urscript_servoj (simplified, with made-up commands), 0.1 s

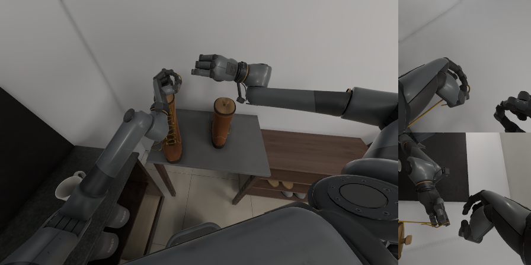R joints 55 89 -67 113 34 49 -1, 565 -130 420, 68 72 -16, -53 63 57, 4, tips 17 32 107, 25 61 109, 6 44 75, -13 40 67. L joints 30 24 -31 114 146 29 -35, 615 -72 388, 47 -86 19, -80 -51 -31, 0, tips 17 -40 108, 24 -51 109, 6 -44 65, -13 -42 58. Torso joints 634. Base. Camera 124 -21 630, 62 -17 -76, -27 -96 0
right: servoj([0.9551, 1.5561, -1.1725, 1.9713, 0.5893, 0.8608, -0.0205])
right: rq_move(244)
right: set_thumb([0.017, 0.032, 0.107])
right: set_index([0.025, 0.061, 0.109])
right: set_middle([0.006, 0.044, 0.075])
right: set_ring([-0.013, 0.040, 0.067])
left: servoj([0.5171, 0.4174, -0.5466, 1.9882, 2.5487, 0.5074, -0.6082])
left: rq_move(255)
left: set_thumb([0.017, -0.040, 0.108])
left: set_index([0.024, -0.051, 0.109])
left: set_middle([0.006, -0.044, 0.065])
left: set_ring([-0.013, -0.042, 0.058])
set_torso([0.634])
set_base([0.000, 0.000, 0.0000])

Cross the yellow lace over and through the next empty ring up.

right: servoj([1.0017, 1.5963, -1.2195, 1.9812, 0.4933, 0.8097, 0.1249])
right: rq_move(242)
right: set_middle([0.006, 0.044, 0.074])
left: servoj([0.6805, 0.5804, -0.5620, 1.9845, 2.6924, 0.4526, -0.6149])
left: set_thumb([0.018, -0.044, 0.106])
left: set_index([0.024, -0.046, 0.106])
set_torso([0.635])
set_base([0.000, 0.000, -0.0002])
